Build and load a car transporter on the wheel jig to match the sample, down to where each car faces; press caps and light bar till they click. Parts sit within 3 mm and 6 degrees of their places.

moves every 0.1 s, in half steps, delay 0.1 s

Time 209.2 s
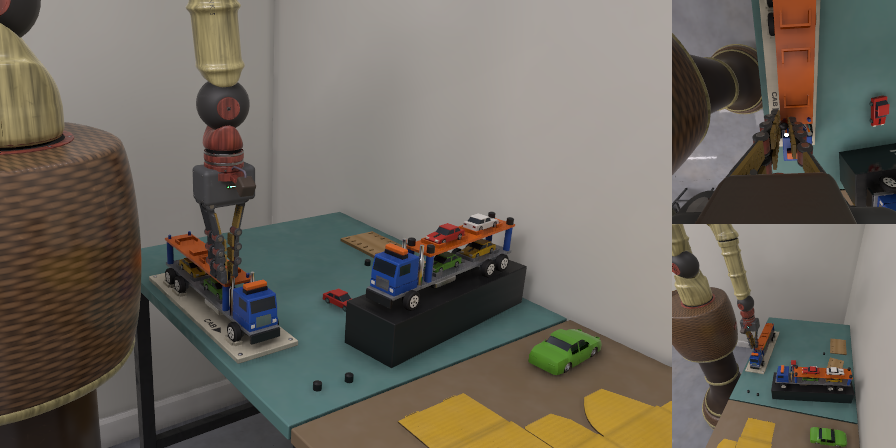C520 R458616513500600501580500560012e440444503

R494502496
R494502498
hold
R494504500
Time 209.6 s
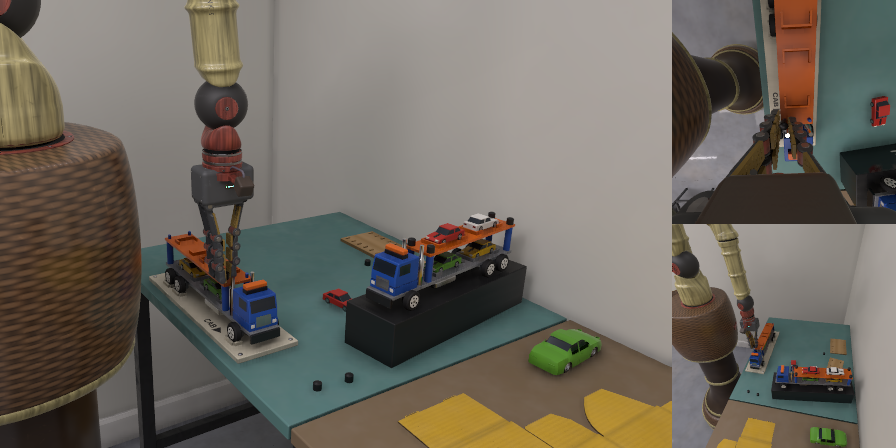C520 R458616513500600501580500560012e440444503

hold
R496502500
R496502500
R496502500
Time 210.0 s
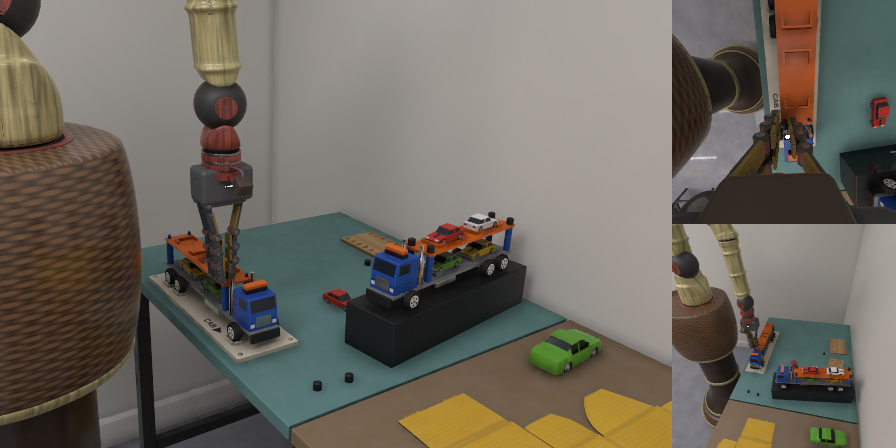C520 R457616513500600501580500560012e440444503

R496504500
R496504502
R496502502
hold
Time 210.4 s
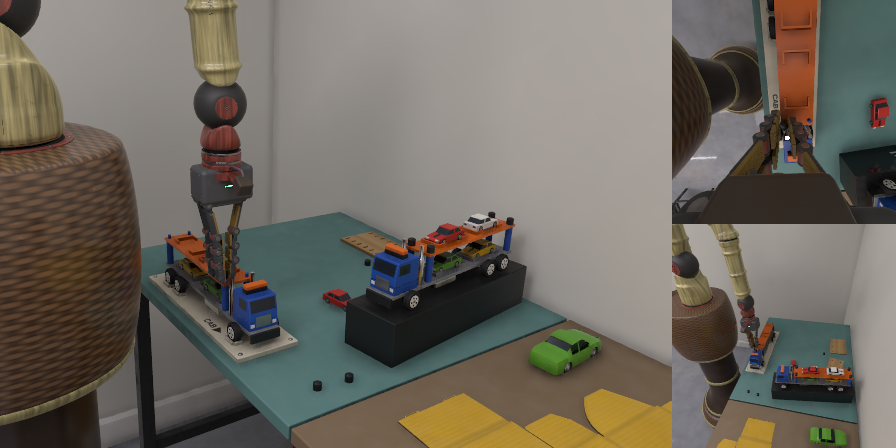C520 R457616514500600501580500560012e440444504

R500502498
R500504498
R502502500
hold
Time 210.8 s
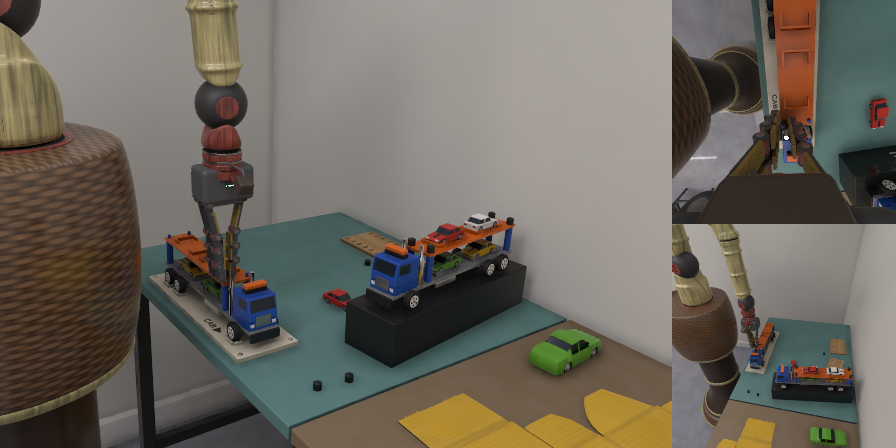C520 R457616514500600501580500560012e440444504

R500504498
R502504498
R502502496
R500502496
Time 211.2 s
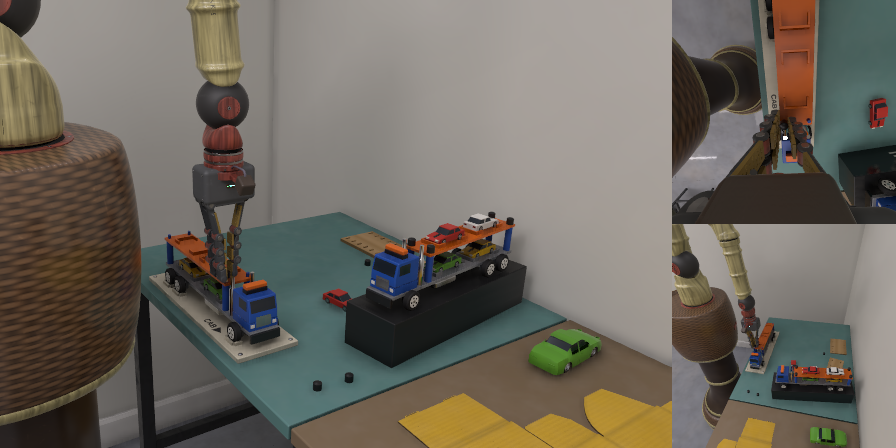C520 R458616514500600501580500560012e440444504

R498502494
R496502494
hold
R496504498500504500500
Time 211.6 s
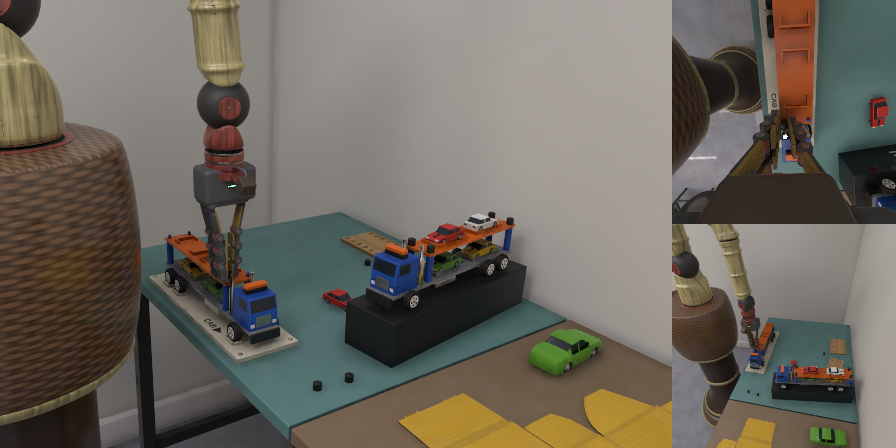C520 R458616513500600501580500560012e440444503

R496502498
R498502498500500500500
R498504498500494500500
R498504498500492500500
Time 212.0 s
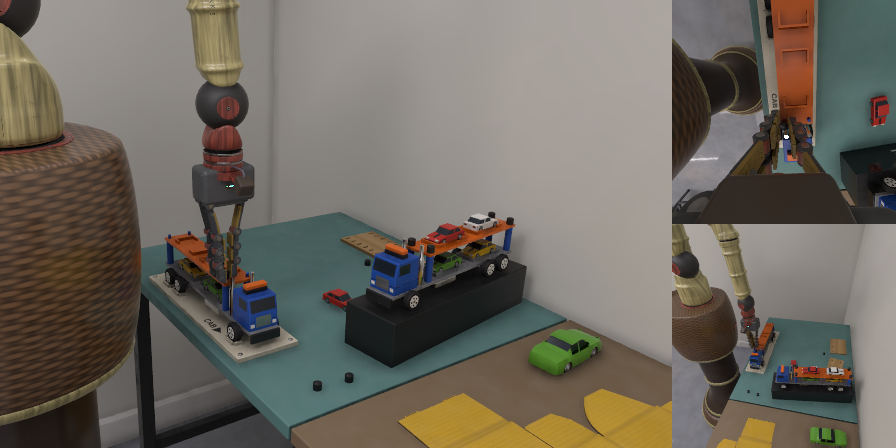C520 R458616513500600501581500559012e440444503

R498502496500498500500
R498502498500506500500
R496502500500508500500
R498502498500502500500
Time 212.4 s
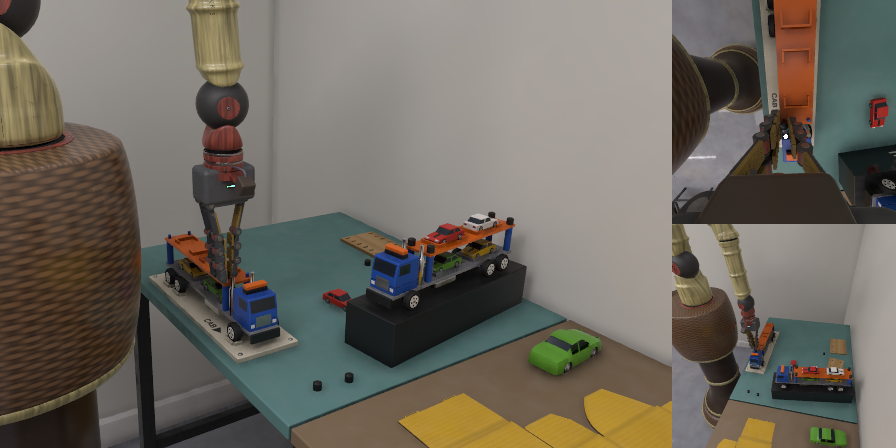C520 R458616513500600501580500559012e440444503

R498504498500494500500
R498502500500492500500
R498502500500496500500
R500502498500504500500
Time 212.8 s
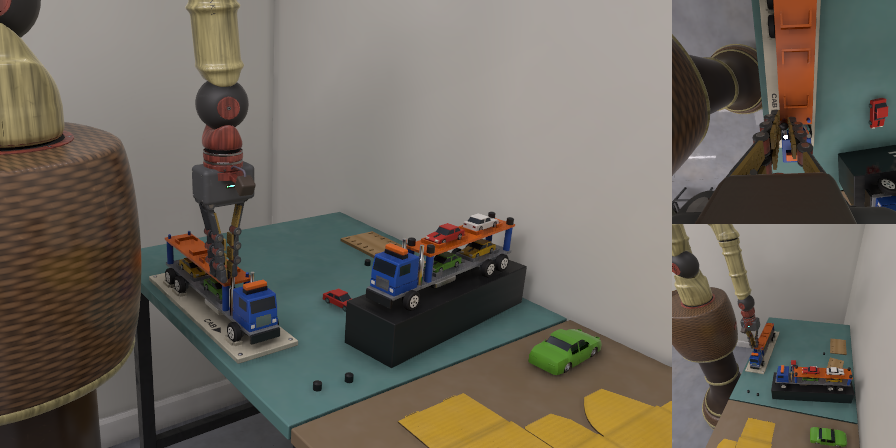C520 R458616514500600500579500561012e440444504

R500504496500508502500
R500502498
R500502498500498500500
R498502496500492500500
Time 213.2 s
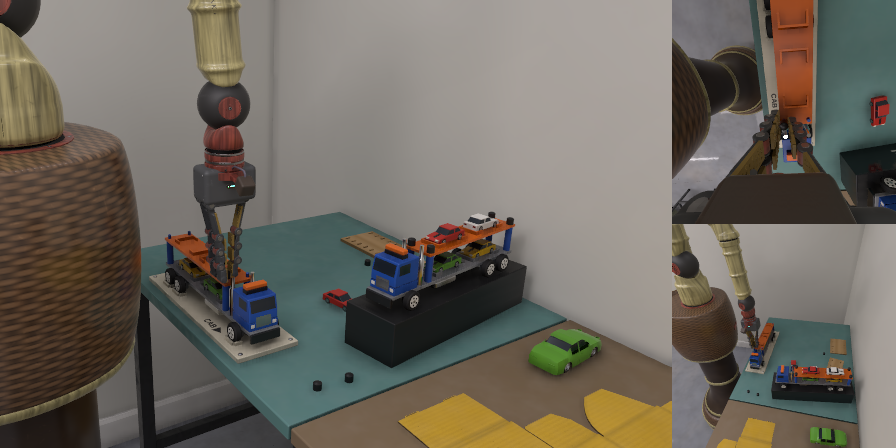C520 R458616513499600500581500558012e441444504

hold
R496504498500502500500
R496504496500506500500
R496502496500506500500
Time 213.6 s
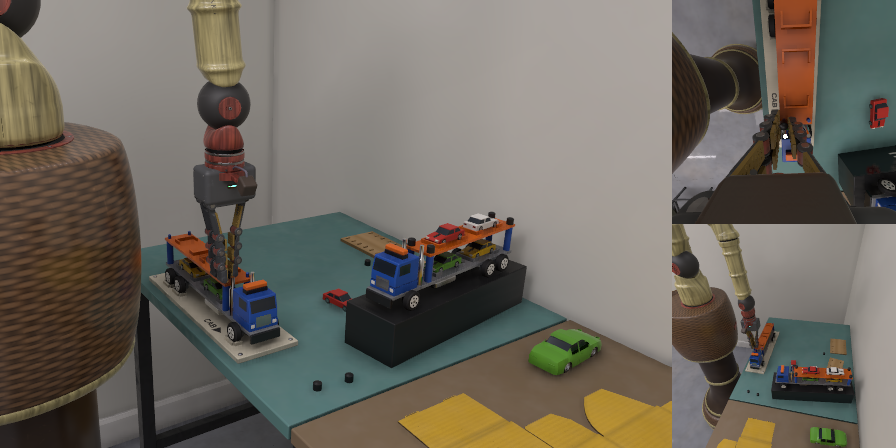C520 R458616513500600500580500560012e441444503

R498502498500500500500
R496502498500494500500
R496502498500492500500
R496504498500500500500
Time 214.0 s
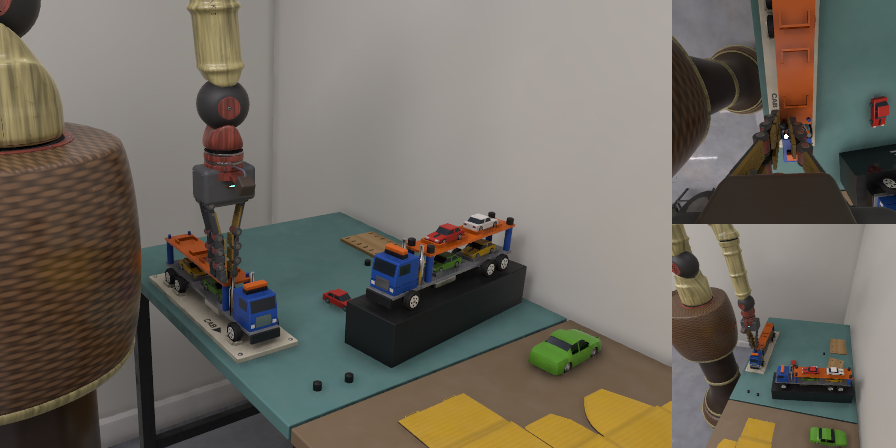C520 R458616513500600500580500560012e441444503

R496504500500506500500
R498502500500506500500
R498502500
R498502500500496500500
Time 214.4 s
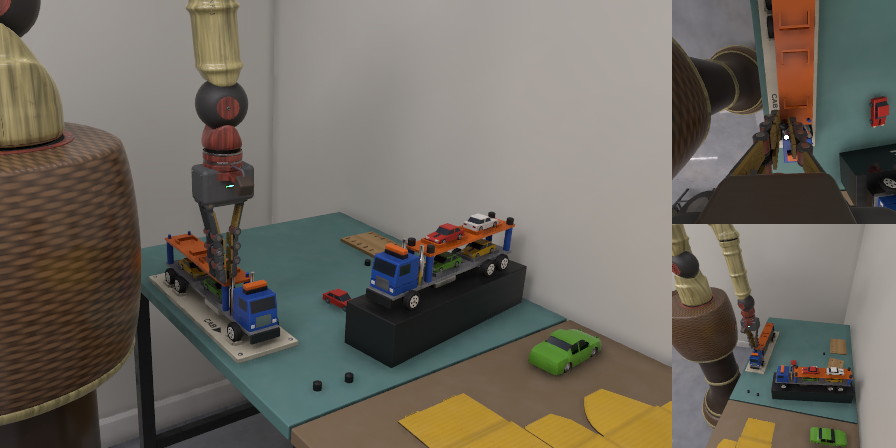C520 R458616513500600500581500559012e441444504

R500502500500492500500
R502504498500496500500
R502502498500504500500
R500502498500508500500
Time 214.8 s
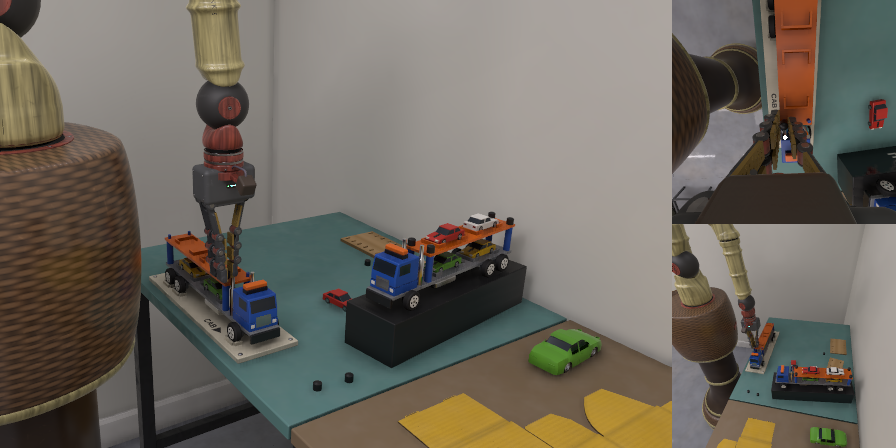C520 R458616514500600500579500561012e441444504

R500502496500504500500
R498502496500496500500
R498502496500492500500
R498502496
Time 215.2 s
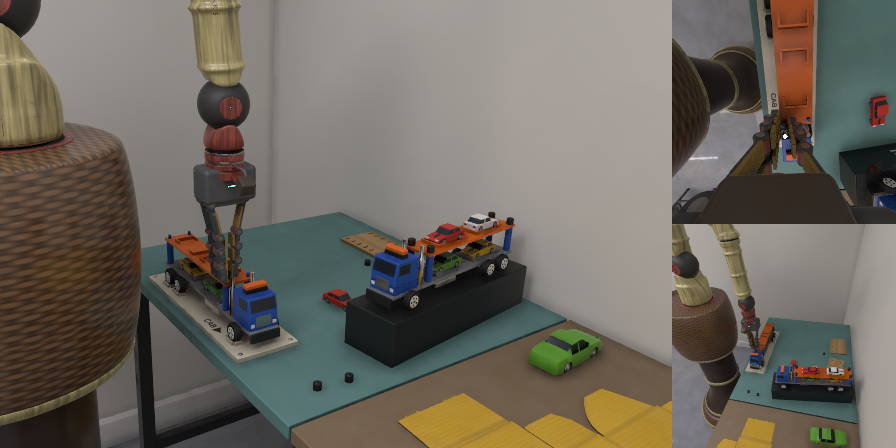C520 R458616513500600500581500559012e441444504

R500502496500504500500
R498502496500508500500
R496502496
R494504498502498500500
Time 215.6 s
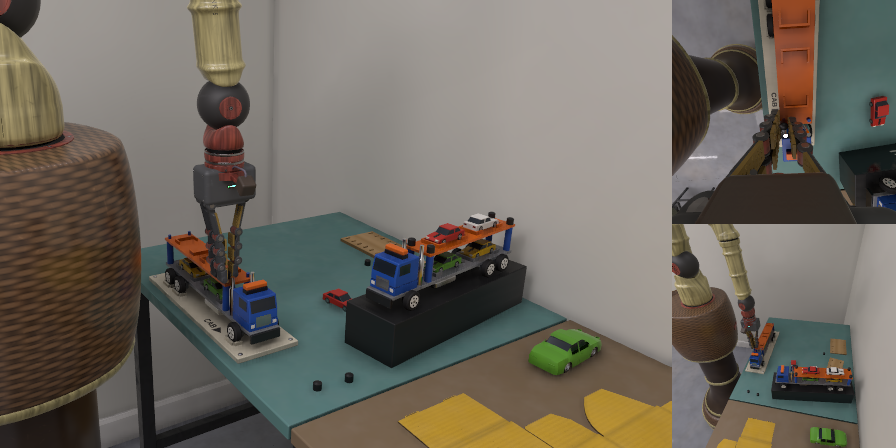C520 R458616513500600500581500559012e441444504

R496502498500494500500
R496502498500494500500
R496502498500500500500
R496502500500506500500
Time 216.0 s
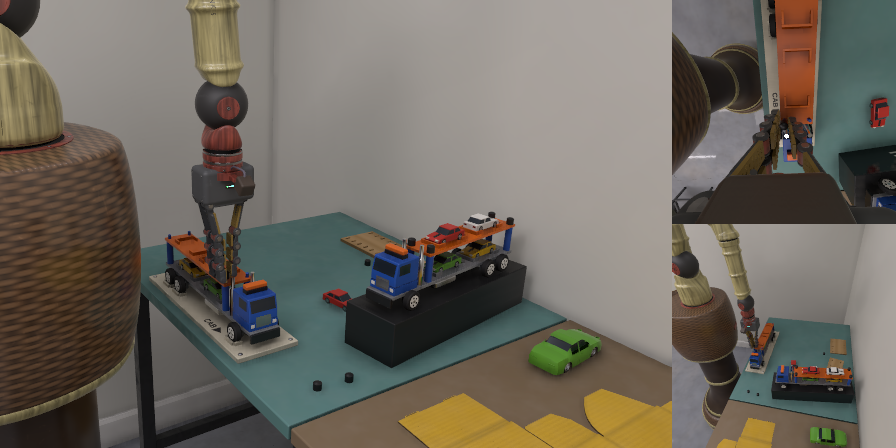C520 R458616513500600500579500561012e441444504

R496504500500506500500
R496502500500500500500
R496502500500496502500
hold
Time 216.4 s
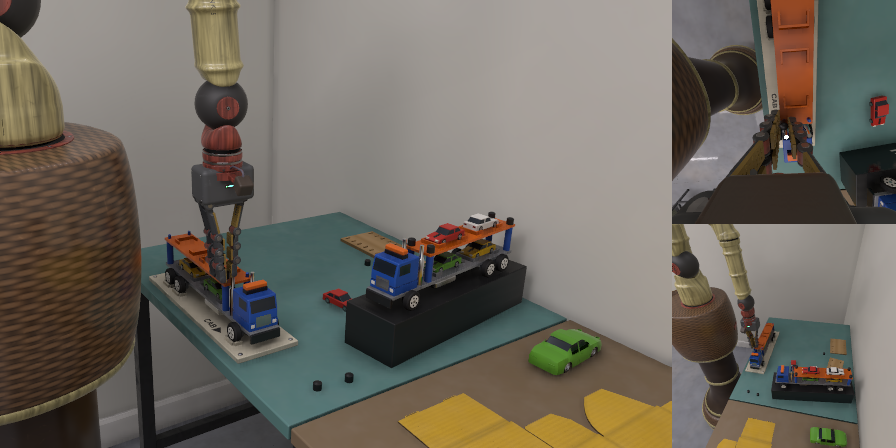C520 R458616513500600500581499559012e441444504

hold
R498496498
R498492498
R498488498
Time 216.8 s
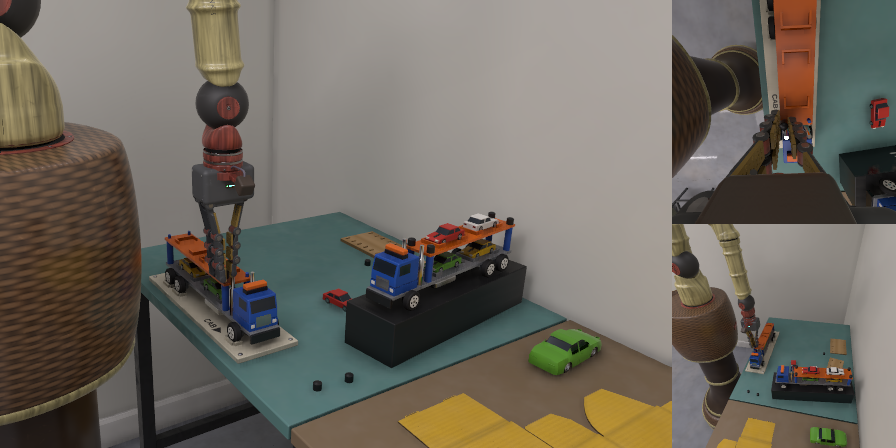C520 R457616514500600500580500560012e441444504

hold
hold
hold
hold
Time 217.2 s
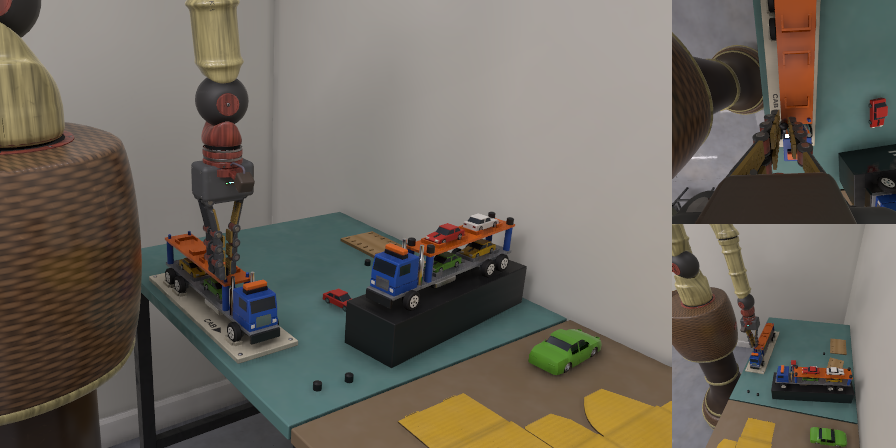C520 R457615513500600500580500560012e440443503

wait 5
R500498500
R500498502
R500500502
R498504500
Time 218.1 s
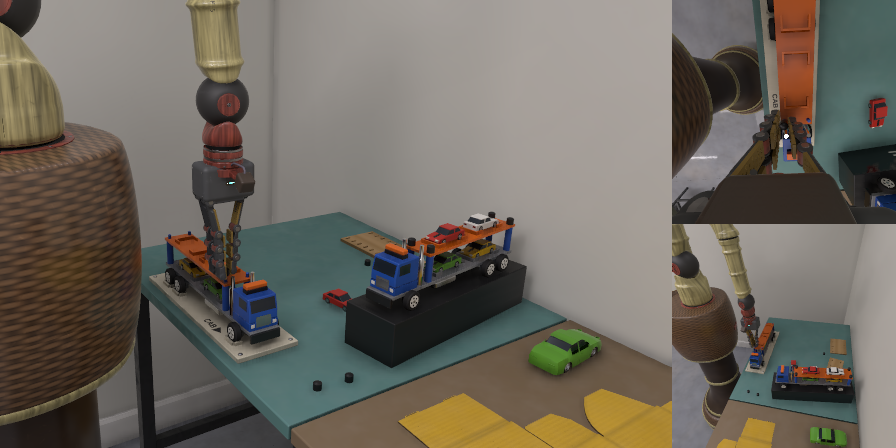C520 R458615514499600500580500560012e440443504

hold
hold
R500496498
hold
